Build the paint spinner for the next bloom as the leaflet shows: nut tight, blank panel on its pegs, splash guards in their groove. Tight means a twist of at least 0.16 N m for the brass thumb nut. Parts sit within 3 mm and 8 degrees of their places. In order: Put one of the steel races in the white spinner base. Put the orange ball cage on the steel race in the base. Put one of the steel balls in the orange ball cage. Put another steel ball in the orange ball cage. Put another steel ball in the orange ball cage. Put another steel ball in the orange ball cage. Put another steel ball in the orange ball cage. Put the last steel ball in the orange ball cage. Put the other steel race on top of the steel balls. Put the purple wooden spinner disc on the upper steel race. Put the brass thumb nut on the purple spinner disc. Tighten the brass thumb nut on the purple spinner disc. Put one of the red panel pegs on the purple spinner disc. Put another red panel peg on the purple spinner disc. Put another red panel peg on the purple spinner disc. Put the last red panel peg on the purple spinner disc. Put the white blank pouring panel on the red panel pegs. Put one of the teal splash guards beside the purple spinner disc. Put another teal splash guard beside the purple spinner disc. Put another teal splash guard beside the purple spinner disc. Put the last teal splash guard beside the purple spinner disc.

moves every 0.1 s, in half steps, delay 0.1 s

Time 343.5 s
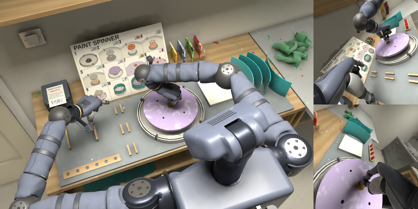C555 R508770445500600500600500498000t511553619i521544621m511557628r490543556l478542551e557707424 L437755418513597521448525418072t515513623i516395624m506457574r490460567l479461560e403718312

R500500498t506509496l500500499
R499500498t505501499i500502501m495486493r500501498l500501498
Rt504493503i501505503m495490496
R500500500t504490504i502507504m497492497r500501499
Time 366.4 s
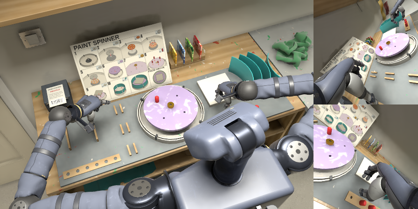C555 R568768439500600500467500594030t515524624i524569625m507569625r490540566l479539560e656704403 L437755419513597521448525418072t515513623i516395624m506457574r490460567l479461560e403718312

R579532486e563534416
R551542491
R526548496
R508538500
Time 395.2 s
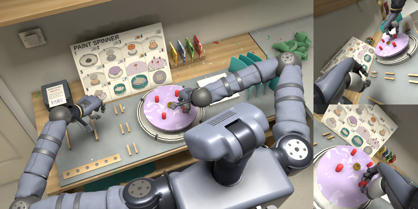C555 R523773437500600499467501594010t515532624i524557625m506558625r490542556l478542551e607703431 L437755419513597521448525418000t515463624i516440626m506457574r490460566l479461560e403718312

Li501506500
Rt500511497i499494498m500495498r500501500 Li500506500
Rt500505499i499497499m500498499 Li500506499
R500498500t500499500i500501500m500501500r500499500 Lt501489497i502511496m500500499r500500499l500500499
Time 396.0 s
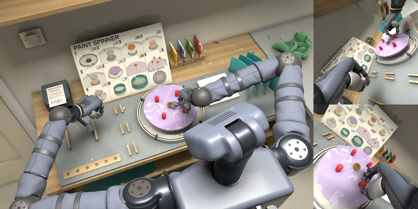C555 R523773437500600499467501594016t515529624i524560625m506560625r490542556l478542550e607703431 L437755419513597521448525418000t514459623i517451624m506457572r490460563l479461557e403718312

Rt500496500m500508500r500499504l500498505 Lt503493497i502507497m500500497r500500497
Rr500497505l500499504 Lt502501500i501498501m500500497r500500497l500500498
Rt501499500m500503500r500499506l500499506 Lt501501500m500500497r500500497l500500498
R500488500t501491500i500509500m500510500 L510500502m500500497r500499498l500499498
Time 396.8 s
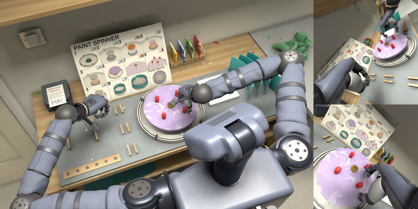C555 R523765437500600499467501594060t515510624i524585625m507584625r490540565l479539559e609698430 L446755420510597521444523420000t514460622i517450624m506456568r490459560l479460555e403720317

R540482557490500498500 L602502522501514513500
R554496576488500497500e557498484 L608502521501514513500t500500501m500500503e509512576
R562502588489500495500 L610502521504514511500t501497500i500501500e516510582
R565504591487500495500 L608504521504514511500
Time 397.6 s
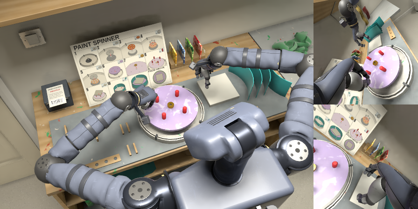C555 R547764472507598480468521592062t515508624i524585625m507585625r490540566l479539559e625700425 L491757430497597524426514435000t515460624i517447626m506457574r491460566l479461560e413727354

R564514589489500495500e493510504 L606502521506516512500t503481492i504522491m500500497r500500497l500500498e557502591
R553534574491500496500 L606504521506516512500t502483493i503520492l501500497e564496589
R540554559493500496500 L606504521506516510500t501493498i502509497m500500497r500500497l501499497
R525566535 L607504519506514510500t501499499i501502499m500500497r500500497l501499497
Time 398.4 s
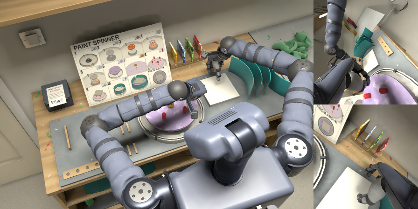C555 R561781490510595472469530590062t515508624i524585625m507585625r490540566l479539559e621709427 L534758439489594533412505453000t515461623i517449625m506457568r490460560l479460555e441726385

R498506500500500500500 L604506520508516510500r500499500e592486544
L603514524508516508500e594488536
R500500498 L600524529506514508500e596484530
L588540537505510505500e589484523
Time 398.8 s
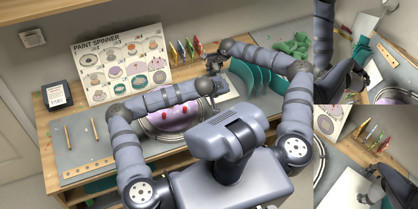C555 R560783490510595472469530590062t515508624i524585625m507585625r490540566l479539559e621710428 L556761444486591539407501464000t515461623i517449625m506457568r490459560l479460554e461724395

L574556544e579504512
L558568542504502499500e567536501
L543576537e557552495
L525572524
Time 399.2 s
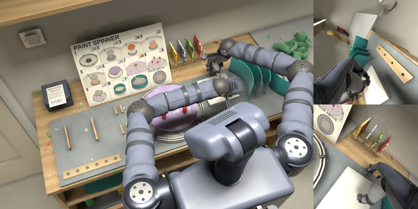C555 R561783490510596472469530590062t515508624i524585625m507585625r490540566l479539559e621710428 L571773453485590541406499467000t515461623i517449625m506457568r490459560l479460554e480725398

L510562511500500498500
L501544504
L498528501
L498516500
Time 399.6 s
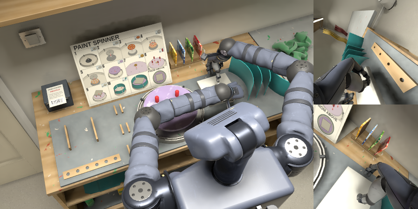C555 R561783490510595472469530590062t515508624i524585625m507585625r490540566l479539559e621710428 L574784455485590541406500467000t515461623i517449625m506457568r490459560l479460554e485733396

L500508500
L500504500
R500500500
hold
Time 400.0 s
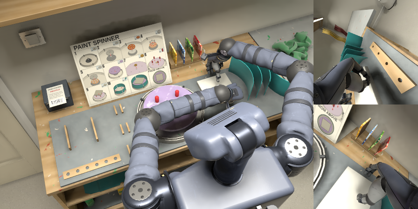C555 R561783490510595472469530590062t515508624i524585625m507585625r490540566l479539559e621710428 L574786455486590541406500467000t515461623i517449625m506457568r490459560l479460554e486734396

hold
R498510501 L498508501
R496520501500498500500 L495516503500498500500
R496526501 L495524503
R498524500 L498526501
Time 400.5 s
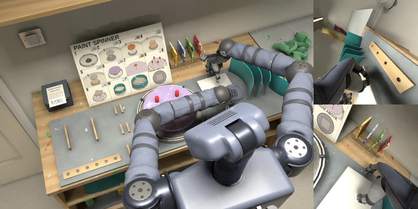C555 R560785490510595472468530590062t515508624i524585625m507585625r490540566l479539559e620711428 L574788455485590541406500467000t515461623i517449625m506457568r490459560l479460554e485735396

R501520496 L500522502
R503514495 L499514504
R504508493e502496500 L499508506
R502504490 L496504507
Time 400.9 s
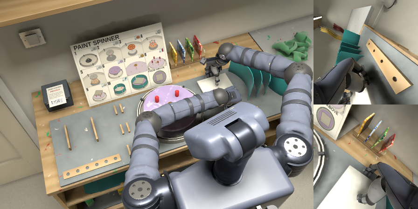C555 R560789489510595472468530590062t515508624i524585625m507585625r490540566l479539559e620713428 L573793456485590541406500466000t515461623i517449625m506457568r490459560l479460554e486738395

R502500490 L496500509
R504500491 L496500509
R505500489 L495500513t500493497i501508497m500500501r500500501l500500501
R505502489i499497500m500497500 L495500513t501480491i504520490m500499500
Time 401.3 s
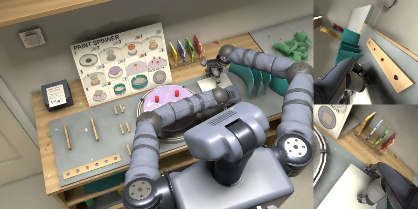C555 R561789488510596473468529590064t515508624i524587625m507588625r490540566l479539559e621712427 L573793458485590541406500466000t517461623i517449625m506457568r490459560l479460554e487738395

R502502490 L493500513t502469483i507531481m500499499r500499499l500500499
Ri499493501m499493500 Lt502469484i507531481m500500497r500499497l500499498
Ri499491501m499491500 Lm500500497
Ri499490500m499490499 Lm500500497r500499497l500499498
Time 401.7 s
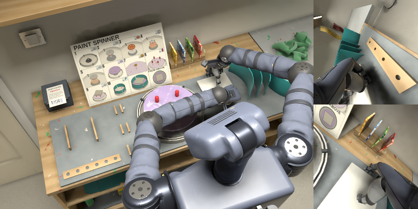C555 R561789487510596473468529590068t515508624i524591625m507592625r490540566l479539559e623712427 L573793458486590541406500467000t517459623i517451624m506456567r490458559l478459554e487738395

Ri499488500m500488499 Lt502469484l500499498
R504498493i499487500m500487499 L494492509m500499498
R504490493i499487500m500487499 L492484508i507531481
R504474493i499487500m500487499 L492468508i507532481
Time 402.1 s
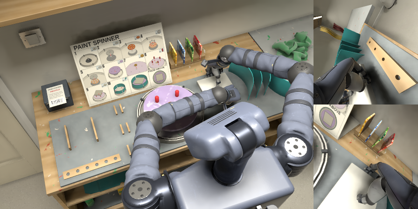C555 R561788487510596473468528590066t515508624i524589625m506589625r490540566l479539559e623712427 L573792458486590540406500467000t517458623i517450625m506455563r490458556l478458551e487737395

R502460492i499487500m500487499 L491454510r499499499
R502444490 L491438510
R502434490i499488500m500488499 L489426510e489456512
R500428490m500488498 L486420509e485448513
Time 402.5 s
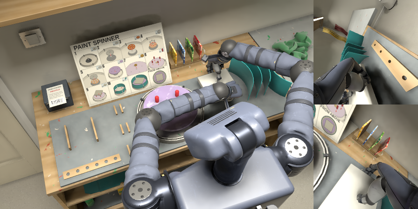C555 R561778487509596474468528590063t515508624i524586625m506587625r490540566l479539559e624707426 L573782458486590540406500467000t517458623i517450625m506455563r490457556l478458551e485731397

R493428484e501462496 L478420505e479454510
R475434474i499488499 L464426498
R459442466 L445436487
R442462456m499488498 L429456479
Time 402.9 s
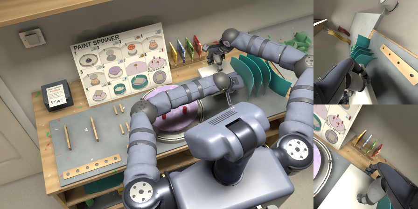C555 R559764486509596474468528591063t515508624i524586625m506586625r490540566l479539559e624701426 L571768456486590541405500467000t518458623i517450625m506455563r490457556l478458551e481724398

R431480451 L418472475
R426494448e460484511 L415486470501500502500
R426500446i500489500m500489499 L413494469
R427504444496502499500 L413498468
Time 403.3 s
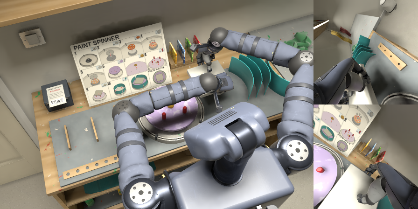C555 R543758477509596474468528590062t515508624i523585625m506585625r490540566l479539559e615696428 L555762447487590541405500468000t518458623i517450625m506455563r490457556l478458551e461723395

R425506444 L413498468e415496468
R425506444 L413498468
R425504444e442492509 L413498468
R425506444e439488506 L413498468
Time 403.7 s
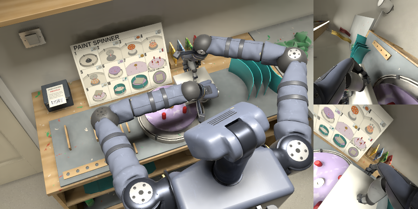C555 R529758469509596474469528591062t515508624i524586625m506586625r490540566l479539559e608696430 L540762439487590541405500468000t518458623i517450625m506455563r490457556l478458551e448723389

R425504444497500497500i499488500 L415496468
R430504447m500488499 L418496471
R438506451 L428498475502500500500
R450512458496500499500 L441504482
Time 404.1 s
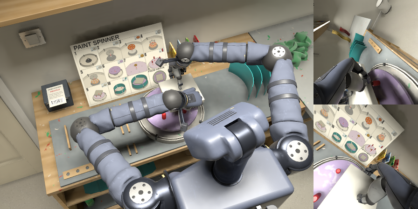C555 R511758459509596474469528591063t515508624i524586626m507586625r490540566l479539559e592694431 L523762429487590540405500468000t518458623i517450625m506455563r490457556l478458551e429723376

R465516467i498487499 L455508490
R481520475m499487498 L471510500
R494520482 L486512507
L491508512
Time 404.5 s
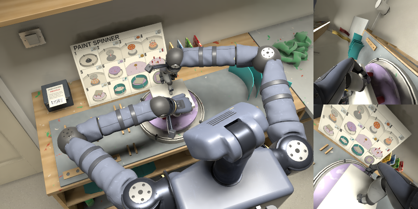C555 R504760455509596474469528591062t515508624i524585625m506585625r490540566l479539559e587696431 L516764424487591540405501469000t518458623i517450625m506455563r490457556l478458551e424724371

R501510488 L493502513503498503500
L491498512
hold
hold
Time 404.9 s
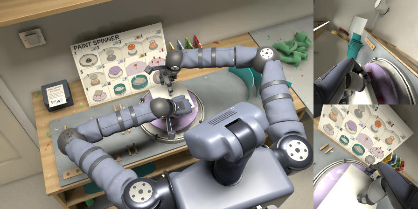C555 R504761455509596474469528591062t515508624i523585625m506585625r490540566l479539559e587696431 L516765424487591540405500469000t518458623i517450625m506455563r490457556l478458551e424725371

hold
R499506485494498501500 L491498512501496504500
R497508485493498504500 L491500512501496506500
R497512487 L491500514501496506500
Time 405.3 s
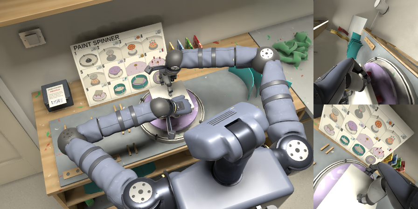C555 R504762454508596473469528591062t515508624i523585625m506585625r490540566l479539559e587696431 L515766424485591539405498468000t518458623i517450625m506455563r490457556l478458551e425725371

R499514487m500489498 L491502514
R501516486i500488499 L493506513
R501516486 L493510511504498501500
R501518486 L493510513
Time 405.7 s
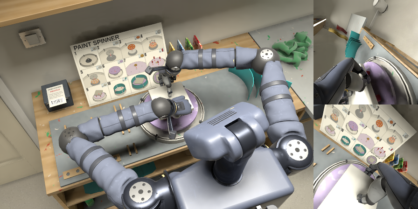C555 R503763454507596472468528590062t515508624i524585625m506585625r490540566l479539559e588698431 L515767424484591538405497468000t518458623i517450625m506455563r490457556l478458551e425725372

R503520488496498499500m500489499 L491510512
R503520488i499489499e500500500 L491510512
R501520486i499489500e494502501 L493510513
R501516486m499489499 L493508513
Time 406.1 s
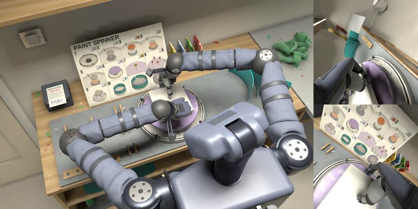C555 R504766455507596472468528590062t515508624i524585625m507585625r490540566l479539559e588699432 L515770424484591538405497468000t518458623i517450625m506455563r490457556l478458551e425726371

R501512486 L493506513
R501508488
Ri498488499 Lt502469484
hold
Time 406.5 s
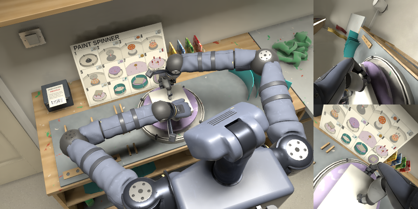C555 R503768454507596472468528590062t515508624i524586625m506586625r490540566l479539559e587699432 L515772424484591539405497468000t518458623i517450625m506455563r490457556l478458551e425728371

hold
R501504494 L494498509
R500504500 L497500505
R497502505 L500500502
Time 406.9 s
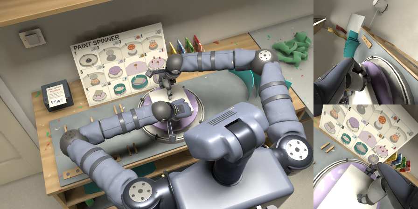C555 R503768455507596472468529590060t515508624i523584625m506583625r490540566l479539559e587699432 L515772424484591539405497468000t517458623i517450625m506455563r490457556l478458551e425728371

R496500507m500492499 L500500500
R496500507i500495500m500496499 L500500500i507533480
R497500505i501498500m500499499 L500498500
Ri501501501m501502500 L501498496e500490502
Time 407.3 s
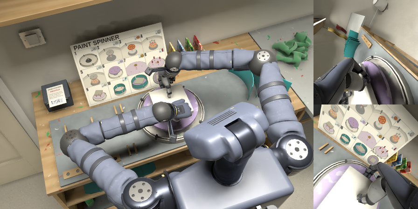C555 R503768457507595471468530590053t515508624i523576625m506576624r490540566l479539559e586700432 L515772424483590539406497467000t517458623i517450625m506455563r490457556l478458551e425728371

R498498501i501503501m501506501 L501500494e498494500
Ri500506500m500508501 L501500494
R500500500i500507500
hold
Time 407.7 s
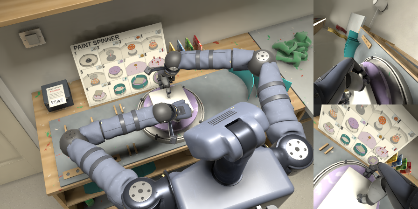C555 R502768457507595471468530590058t515508624i524581626m506583625r490540566l479539559e585700432 L515772423483590540406497467000t516458623i517450625m506455563r490457556l478458551e425727371

hold
R499498506t500506500i500496499m500496500 L502498499t504471485i507532481
R498496510t500514500i500489499m500488500 L503496497t503481490i505522488m500501502r500501502l501501501
R496492509i500488500 L501492496t500500498i501501498m500500506r500501504l501502504
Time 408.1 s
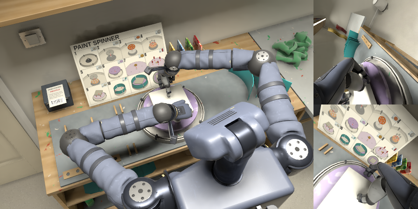C555 R502768458507595471468530590056t515511624i524582625m506583625r490540566l479539559e585700432 L516771423483590540406497467000t516458623i517450625m506455563r490457556l478458551e425727371

R496486509t500511500i500488500m500488500 L501486496t499514501i498483502m500501510r501504507l501502507
R495476511t500509500i500489500m500489500 L501478494t499515501i499483502m500501509r500502508l500501504
R498468510t500509500i500495500m500494500 L504468493i498487501
R504460507500502500500t500502500i500496500m500495500 L505460481t500505501m500500502l500500502
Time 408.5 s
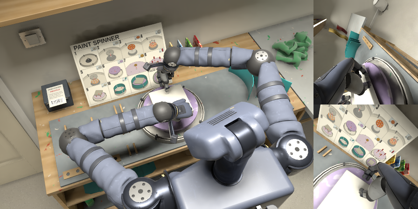C555 R501764460507595471468530590027t515525624i524567625m506567625r490540566l479539559e584700431 L516768422483590540406497467009t515470624i516435627m506456573r490460564l478460557e425726371

R517458506502506500500t500503500i500497500m500497500 L505456470
R545468510504518501500i500499500m500499500e537474498 L487462466497494497500r500500501
R572482517506530501500t500508498i500497499m500497499r500500499l500501499e558474497 L462472471496490493500t500499500i500499500
R593494524508538500500t500502500i500499500m500499500r500500501l500501500 L427482477492484490500l501501501
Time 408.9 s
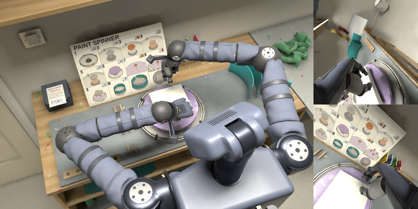C555 R508757462504596472476528593020t515529624i524564625m506564625r490540566l479539559e588695431 L514759416484591538407498464012t515472624i515434626m506456574r490460566l478460559e424721371

R605498526508542500500t500507498i499496499m500496499r500500499l500501499 L402488481491480488500t500499500
R609498527509546498500t500499500i500501500m501500500r500500501l500500501 L391490483489478485500
R609498525509546498500t500498501i500501501m500501501e571488486 L391492483491478484500e443484376
R609500527509546496500m500502501e563488484 L391492483491476484500
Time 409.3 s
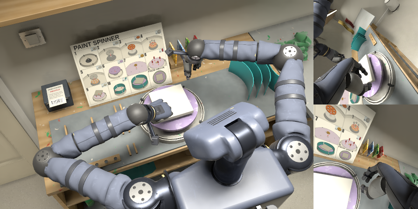C555 R530756468496598478507522597013t515534623i523562624m506562624r490540566l479539559e605693430 L494757412488595530413505451012t515471624i515434626m506456574r490460566l479461560e411720351

R611500528509546496500e559494483 L389492482491478484500
R609500527509546496500e557500483 L389492484493478484500
R609500527510546494500e554500482 L389492482493478484500
R609500527508544492500e545498482 L389492482494478482500
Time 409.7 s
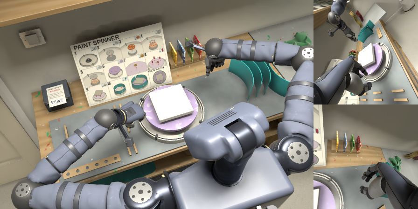C555 R553756475492599487540515590018t515531625i523564626m506563625r490540566l479539560e619691426 L470755408495597524423512437011t515471624i515434626m506456574r490460566l479461560e403716324

R609500527508546492500e541502483 L391492483496480483500
R607500527506546493500e537504484 L391494483496480483500
R604500528506544493500e530504486 L395494484495480485500
R595500526506540491500e523504489 L405494484497482485500
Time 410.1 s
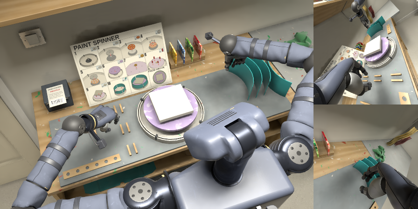C555 R576756481494600495568508573018t515531625i523564626m506563625r490540566l479539560e628692422 L447754404505598521436519426011t515471624i515434626m506456574r490460566l479461560e404713304

R585500522504536491500e516502491 L419494485499486487500
R574502519504532493500 L435496489500490490500
R562508516503528495500 L448496492500492492500
R542524512501518496500 L464498494499494496500
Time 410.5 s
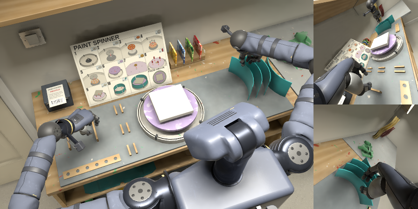C555 R595757486499600500586501551018t515531625i523564626m506563625r490540566l479539560e633693420 L430752401512597521446525419011t515471624i515434626m506456574r490460566l479461560e406710294

R525536508500510498500 L480500497499496498500t500499500
R512536503500504498500 L492500498
R504524501
R500514500
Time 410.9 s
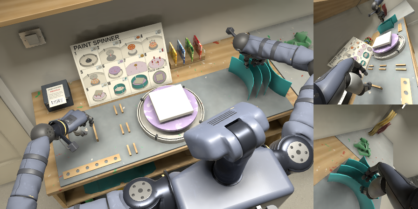C555 R599763487500600500589500546018t515531625i523564626m506563625r490540566l479539560e633696420 L427752400513597521448525418011t515471624i515434626m506456574r490460566l479461560e406710293

hold
L500500500
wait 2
R500510502
R501520504
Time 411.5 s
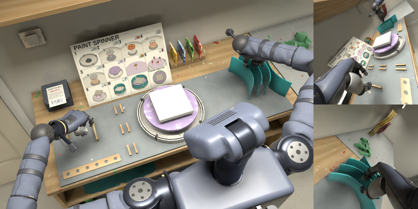C555 R599765487500600500588500547018t515531625i523564626m506563625r490540566l479539560e633697421 L427752400513597521448525418011t515470624i515434626m506456574r490460566l479461560e406710293

R501528504
R501528502
R500524500
R500518500
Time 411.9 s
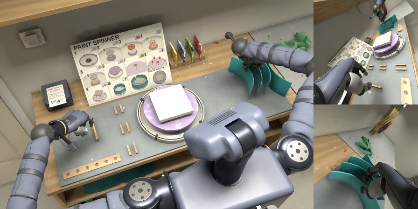C555 R599770488500600500588500547018t515531625i523564626m506563625r490540566l479539560e632699422 L427752400513597521448525418011t515470624i515434626m506456574r490460566l479461560e406710293

hold
R500502500
Re498492500
hold
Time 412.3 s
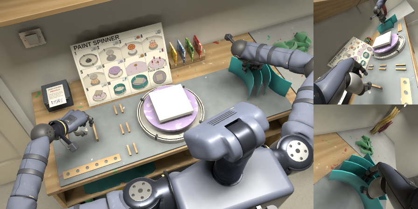C555 R599772488500600500588500547018t515531625i523564626m506563625r490540566l479539560e631700422 L427752400513597521448525418011t515470624i515434626m506456574r490460566l479461560e406710293

hold
hold
Rt500507500i498497500m498496500
Rt502514497i498492498m498492497
Rt502514497
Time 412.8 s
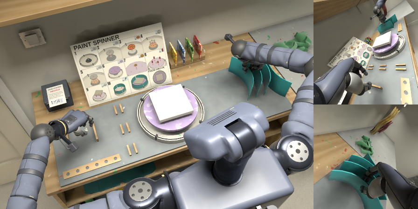C555 R599772488500600500588500547009t516536624i522561626m505560625r490540566l479539560e631699422 L427752400513597521448525418011t515470624i515434626m506456574r490460566l479461560e406710293

Rt503515495i499492497m500493496
Rt502514495i499492497m500493496
Rt502516493m500493496
Rt502517492m500493496
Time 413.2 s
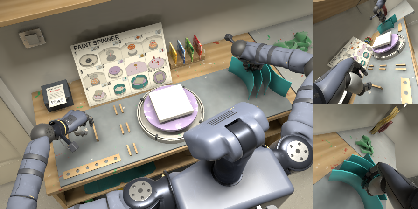C555 R599772488500600500588500547000t517544622i521557624m504555622r490540566l479539560e631699422 L427752400513597521448525418011t515470624i515434626m506456574r490460566l479461560e406710293

Rt501518491m501493496
Rt501518491
hold
hold
